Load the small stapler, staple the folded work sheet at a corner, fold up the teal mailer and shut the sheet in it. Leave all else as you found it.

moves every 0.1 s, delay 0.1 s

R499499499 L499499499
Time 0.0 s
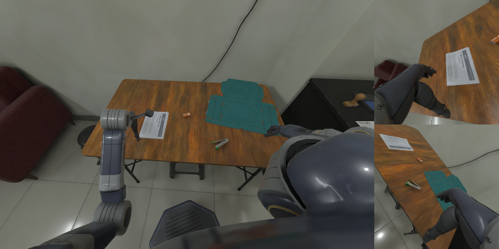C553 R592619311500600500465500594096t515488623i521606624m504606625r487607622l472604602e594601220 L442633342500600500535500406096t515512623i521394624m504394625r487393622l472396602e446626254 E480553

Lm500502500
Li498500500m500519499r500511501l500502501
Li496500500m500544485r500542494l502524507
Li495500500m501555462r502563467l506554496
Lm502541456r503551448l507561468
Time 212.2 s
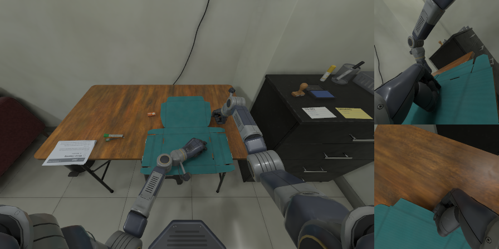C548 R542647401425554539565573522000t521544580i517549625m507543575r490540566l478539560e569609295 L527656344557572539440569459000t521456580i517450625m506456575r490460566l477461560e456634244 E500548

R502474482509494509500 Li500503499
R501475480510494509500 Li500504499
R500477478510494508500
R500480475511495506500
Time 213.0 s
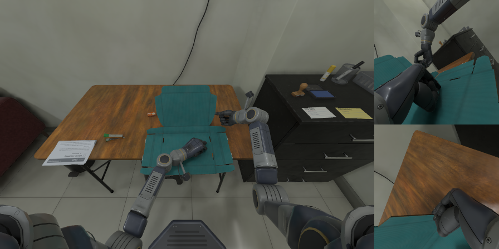C548 R542629383412527539546572553000t521544580i517546624m507543575r490540566l478539560e570624275 L527656345557572539440569459000t521456580i517450625m506456575r490460566l477461560e456634244 E500548

R499494468513496502500i500497499 Li501506498
R500498467514497500500
R500502467514498499500i500498499 Li501506498
R499506467514499498500
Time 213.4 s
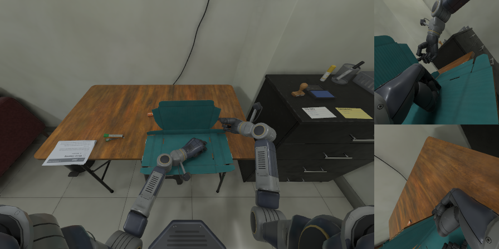C548 R542626369410518539542560568000t521544580i517547624m507543575r490540566l478539560e565631258 L527656345557572539440569459000t521456580i517451625m506456575r490460566l477461560e456634244 E500548

R499509468515500497500
R499512471514500497500 Li501506498
R500514474513500498500
R500514477511499498500
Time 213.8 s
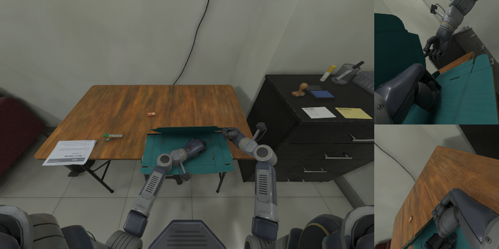C548 R542630356410512542543542580000t521544580i518545624m507543575r490540566l478539560e556634240 L527656345557572539440569459000t521456580i517451625m506456575r490460566l477461560e456634244 E500548

R500512483508500498500
R500502499501500500500 Li501507498
R500490516493499502500
R500485525489499502500i499504501
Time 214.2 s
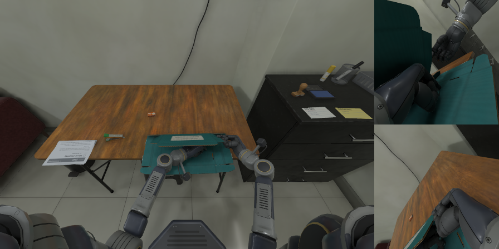C548 R542634350410509544544533584000t521543580i518544623m507543575r490540566l478539560e551633232 L527656345557572539440569459000t521456580i517451625m506456575r490460566l477461560e456634245 E500548

R501485527488500502500
R501488528488500502500i499505502 Li501508497
R500491529487500502500i499503501
R500494530487501502500i499503501e523491539
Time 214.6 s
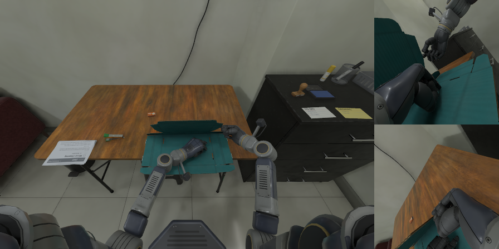C548 R542628362410513541542548577000t521543580i518546624m507543575r490540566l478539560e560634248 L527656345557572539440569459000t521456580i517452625m506456575r490460566l477461560e456634245 E500548

R500497530487502501500i499502501
R500500529486502500500
R499502529487503500500
R501505528488503499500
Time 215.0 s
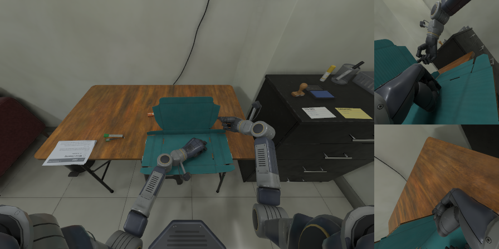C548 R542627375410520539542564564000t521544580i517549625m507543575r490540566l478539560e569629265 L527656345557572539440569459000t521456580i517452625m506456575r490460566l477461560e456634244 E500548

R504507524489503498500
R512505516492502499500i500499500
R521503508496502499500
R525501504498501499500
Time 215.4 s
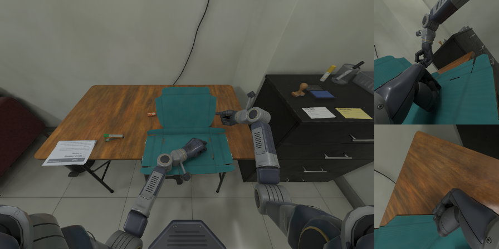C548 R545630386412527538545573552000t521544580i517549625m507543575r490540566l478539560e573622277 L527656345557572539440569459000t521456580i517452625m506456575r490460566l477461560e456634244 E500548

R523501503i500499500
R513501502499501500500
R504500500
hold
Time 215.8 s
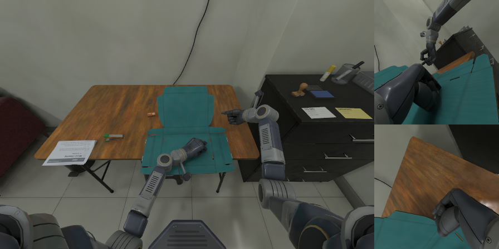C548 R554631388413529539546574549000t521544580i517548624m507543575r490540566l478539560e575620279 L527656345557572539440569459000t521456580i517452625m506456575r490460566l477461560e456634244 E500548

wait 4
R499500500
hold
hold
hold
R510495489 L499500498
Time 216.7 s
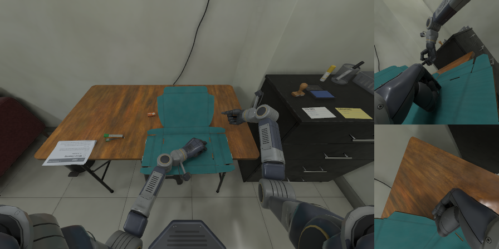C548 R554631388413529539547574549000t521544580i517548624m507543575r490540566l478539560e575620280 L527656345557572539440569459000t521456580i517452625m506456575r490460566l477461560e456634244 E500548

R520490479501499499500 L499494498
R521488474503496495500 L499488498
R516489472506493491500 L499483498
R507492476508491489500 L499482499i500498501
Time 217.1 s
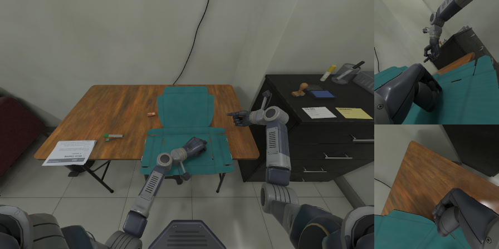C548 R562627379413532537548570553000t521544580i517548624m507543575r490540566l478539560e577623273 L527653344556573539440568459000t521456580i518458623m506456575r490460566l477461560e455634244 E500548

R500496483509490489500 L499483499i499496501
R496498487509489488500 L498482499
R495498487509489488500 L497482499500499500500
R495498487509490488500 L493482499499498500500
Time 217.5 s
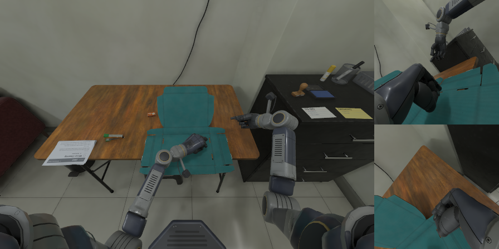C548 R563626372414542530550555567000t521544580i517548624m507543575r490540566l478539560e577625269 L526646344556573539440568459000t521456580i518455623m506456575r490460566l477461560e455634244 E500548

R495498487509490488500 L489484498498497501500
R494498487509490488500 L483487497497495501500
R494498487509490488500e500504489 L480490496497494501500
R494499486509490488500 L478492496497494502500
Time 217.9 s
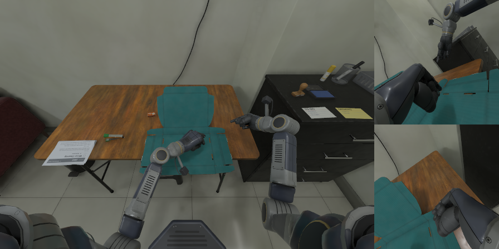C548 R560626365420556523546533582000t521544580i517548624m507543575r490540566l478539560e575628263 L520639344553575539441566453000t521456580i518455623m506456575r490460566l477461560e453634241 E500548

R495499487509490488500 L478493496496494502500
R495498487509490488500 L478493496496494501500
R494498487509490488500 L478494496497494501500
R494499486509490488500 L477494496497494502500
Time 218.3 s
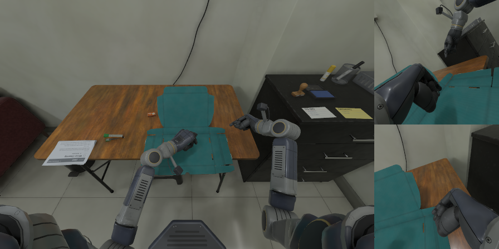C548 R559626360428567519537513592000t521544580i517548624m507543575r490540566l478539560e573630258 L511636342547579540445561444000t521456580i518455623m506456575r490460566l477461560e450634237 E500548

R495499486509490488500 L477493496497494502500
R494498487509490488500 L478493496496494502500
R494499487509490488500 L478494497496494502500
R495499486509490488500 L478493497497494502500
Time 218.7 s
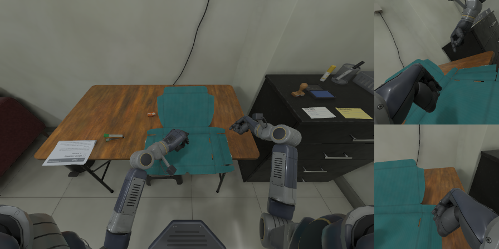C548 R557626355438576519525496597000t521544580i517548624m507543575r490540566l478539560e571631255 L502634341542582540448557436000t521456580i518455623m506456575r490460566l477461560e449634235 E500548

R494498486509490488500 L478493496497494501500
R494499486509490488500 L478493496496494501500
R494499486509490488500 L478494496496494502500
R494499486509490488500 L478494496496494502500
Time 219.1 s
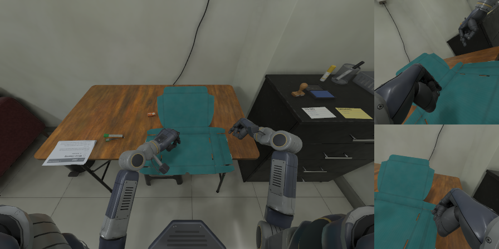C548 R555626349450584522507479598000t521544580i517548624m507543575r490540566l478539560e567633249 L492631340536585539453553429000t521456580i518455623m506456575r490460566l477461560e448634234 E500548

R494500486509490488500 L478493497496494502500
R495500486509490488500 L479493497497494502500
R495499486509490488500 L481494497497495502500
R494499486508490488500 L482495497497495501500
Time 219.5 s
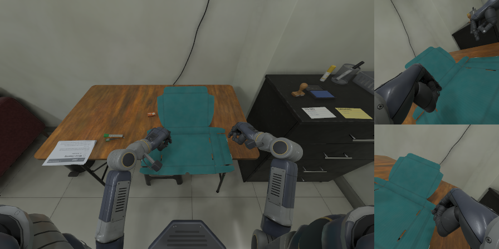C548 R553626343462588527487466593000t521544580i517548624m507543575r490540566l478539560e562634244 L482628338530588537459547422000t521456580i518455623m506456575r490460566l477461560e449634234 E500548

R495500486508491489500 L484495497498495501500
R496500489507493491500 L487496497498496501500
R497499492505494493500 L489497497498497501500
R498500495 L494497499
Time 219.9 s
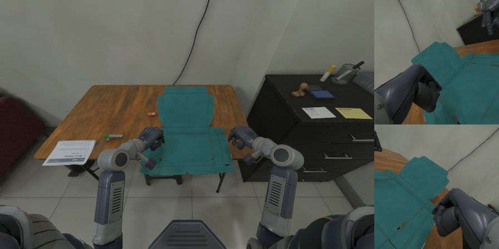C548 R551626338474590534468458585000t521544580i517548624m507543575r490540566l478539560e557634239 L474626337526590535464543417000t521456580i518455623m506456575r490460566l477461560e450634234 E500548

L498499499
R500499499500500500500
R500499499
hold
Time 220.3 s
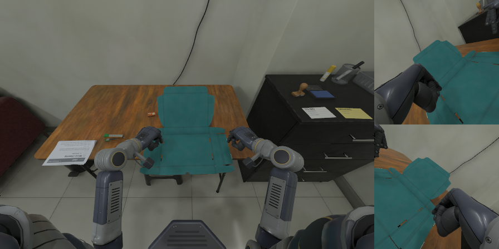C548 R551626337475590535465458584000t521544580i517548624m507543575r490540566l478539560e556634238 L473626337525590535465542416000t521456580i518455623m506456575r490460566l477461560e450634234 E500548

hold
Lt500499502i499495502
Lt499501516i499486504m499499511r500501505l500500501
Lt497517537i498462505m498488532r499500524l501502514
Lt495546541i503449501m498459547r498473550l499490538
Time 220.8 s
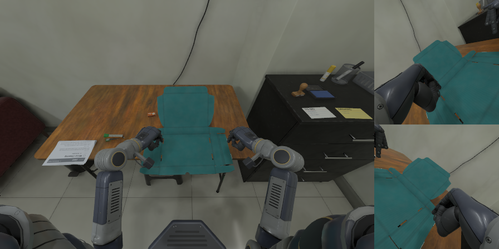C548 R551626337475590535465458584000t521544580i517548624m507543575r490540566l478539560e556634238 L473626337525590535465542417000t520456590i517447626m506457581r490461569l478462561e450634235 E500548

Lt496551526i501457497m499446538r498446550l495457546
Lt498539507i504478497m500456517r498436529l493438528
Lt499518498i503488497m500477502r499457506l496446504
Lt499507498m500487499r500483498l500477495
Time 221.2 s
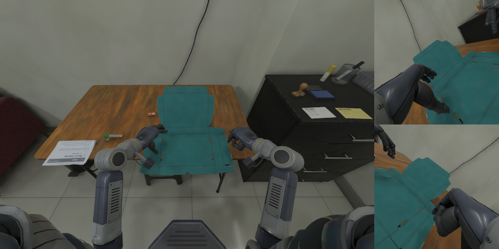C548 R551626337475590535465458584000t521544580i517548624m507543575r490540566l478539560e556634238 L473626337525590535465542417094t516510624i520400626m504402625r487399623l472406607e450634235 E500548

Lr500494498l501492496
Ri500501500 Ll500495497
Rt500500509i499510503m499500505r500500501 Lt500501500
Rt498491530i500525505m498505523r500498515l501498507
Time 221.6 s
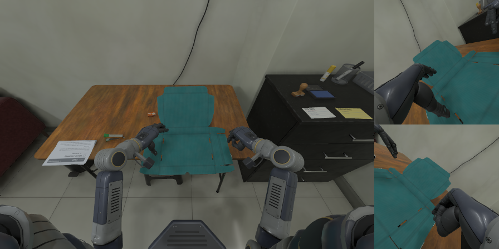C548 R551626337475590535465458584000t521544581i517548624m507543575r490540566l478539560e556634238 L473626337525590535465542417096t515512623i521395624m504394625r487394621l472397603e450634235 E500548

Rt496467542i501544502m498528543r498510540l500502529 Ll500499500
Rt495450533i502541499m499551544r496549553l496528547
Rt496456514i502532495m501550526r496566538l491560536
Rt498473500i502517496m499533507r499554514l493557515
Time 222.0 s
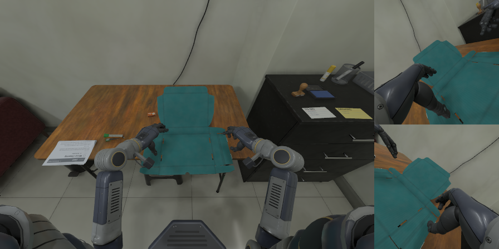C548 R551626337475590535465458584078t516500625i519598626m505588626r486580623l472564608e556634238 L473626337525590535465542417096t515512623i521395624m504394625r487393621l472395602e450634235 E500548

Rt499488498i503508498m499519500l499533498
Ri502503499r501509498l502515494
Rl502508496
Rl501506497
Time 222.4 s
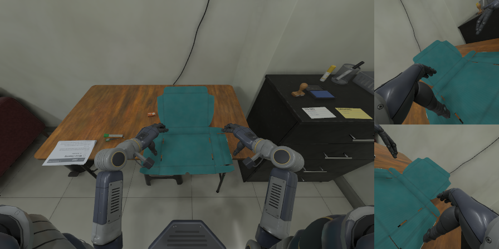C548 R551626337475590535465458584096t515488623i521603625m504606626r487606622l472602603e556634238 L473626337525590535465542417096t515512623i521395624m504394625r487393621l472395602e450634234 E500548

hold
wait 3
R493502494502499501500t500505502i500501500m500498500r500498500l500499501 L503502503499504502500
R486505489503498502500t500514502i500493500m500490500r500489500l500493504 L507504506497509504500
R481506485504497503500t500515501i500491500m500488500r500487500l501491504e483497476 L510506508497513505500e520500530
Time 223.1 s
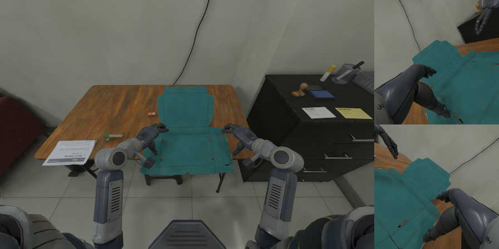C548 R549627336474589536465456583096t515490624i521602626m504605626r487606621l472603603e552634235 L474627338525591533460541418096t515512623i521395624m504394625r487393621l472395602e452634239 E500548

R478507483504497504500i500490499m500489499r500488500l501492504 L511507509497515506500
R474510480505496504500i500491500m500489500r500487500l500492503 L514507509496517506500
R474509480505496504500i500489500m500488500r500487500l500489503 L512507510496517506500
R474509481505496504500t500501498i500488500m500488500r500488500l500490502 L512507511496517506500
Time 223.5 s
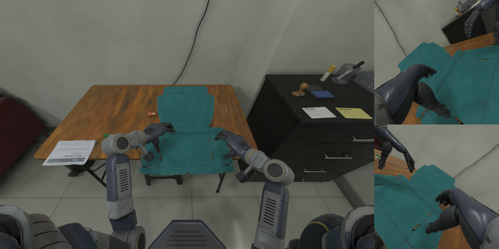C548 R539630329467585541464449578069t515505626i521588626m504590625r487588621l472592608e544630221 L480630342523595521438532428096t515512623i521395624m504394625r487393621l472395602e462632254 E500548

R474509481505496504500t500509500i500490500m500488500r500488500l500486500 L513507511496516506500
R474509481505496505500t500511500i500488500m500488500r500489500l500489500 L513508510496516506500
R474509480505496505500t500511500i500495500m500493500r500495500l500491500e495485470 L513508510496517506500
R474510480505496504500t500510500i500495500m500495500r500496500l500496500 L513508510496517507500
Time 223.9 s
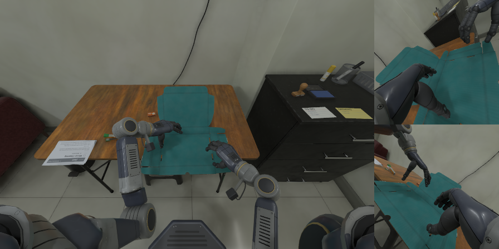C548 R527634320459579545463441571046t515513625i521573626m504574625r487573621l472576609e539624207 L485634347519598510419521445096t515512623i521395624m504394625r487393621l472395602e466627268 E500548

R474510481505496504500t500499500m500499500 L513508510496516507500
R474510481505496505500t500503499i500495499m500497499 L513509510496516506500
R474510481505496505500t500503500i500499500m500498500e502487481 L513512511497516506500
R478514485504497503500t500505500i500498500m500499500e504491486 L512519511497514505500
